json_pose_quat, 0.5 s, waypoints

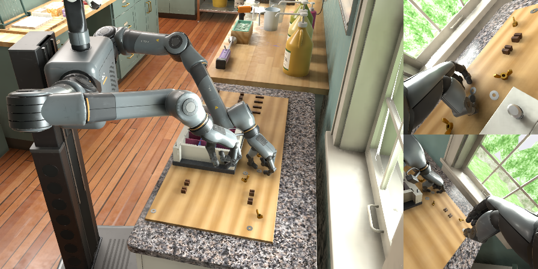R 520 -378 215, -1 0 -100, 100 10 -1, 14, tips 17 32 124, 25 62 124, 6 62 125, -13 40 67. L 672 -159 9, 0 0 -100, -84 54 0, 15, tips 17 -25 108, 26 -68 109, 6 -44 75, -13 -40 67. Base. Camera 474 -1245 874, -1 84 -55, 100 2 0
{"right": {"position": [0.520, -0.378, 0.215], "rotation": [0.003, -0.671, -0.741, 0.001], "gripper": 0.014, "thumb": [0.017, 0.032, 0.124], "index": [0.025, 0.062, 0.124], "middle": [0.006, 0.062, 0.125], "ring": [-0.013, 0.040, 0.067]}, "left": {"position": [0.672, -0.159, 0.009], "rotation": [0.000, 0.482, -0.876, -0.001], "gripper": 0.015, "thumb": [0.017, -0.025, 0.108], "index": [0.026, -0.068, 0.109], "middle": [0.006, -0.044, 0.075], "ring": [-0.013, -0.040, 0.067]}, "base": [0.000, 0.000, 0.000]}

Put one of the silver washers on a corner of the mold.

{"right": {"gripper": 0.015, "thumb": [0.017, 0.031, 0.124], "ring": [-0.013, 0.041, 0.066]}, "left": {"position": [0.672, -0.159, 0.008], "gripper": 0.005, "thumb": [0.017, -0.030, 0.108], "index": [0.025, -0.059, 0.109]}}
